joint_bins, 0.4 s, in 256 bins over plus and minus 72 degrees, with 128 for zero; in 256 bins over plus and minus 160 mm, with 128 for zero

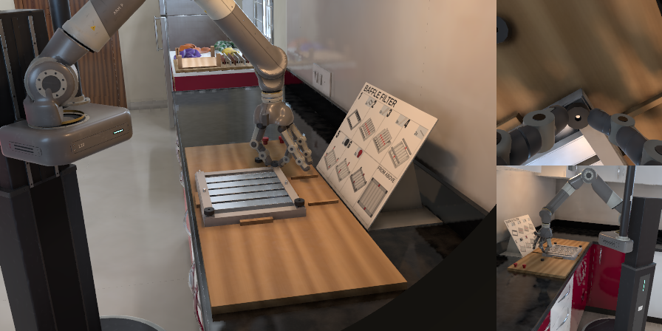R joints -48 41 -2 99 -12 45 28, 458 415 67, 4 0 -100, 99 12 4, 18, tips 0 -23 175, 30 94 176, 0 18 177, -30 103 173. Torso joints 814. Base. Camera 1110 -828 586, -48 80 -36, 86 50 -3

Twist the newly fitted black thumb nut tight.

128 128 128 128 128 128 129 21 128 110 135 128 128 128 128 156 142 128 125 131 128 128 128 128
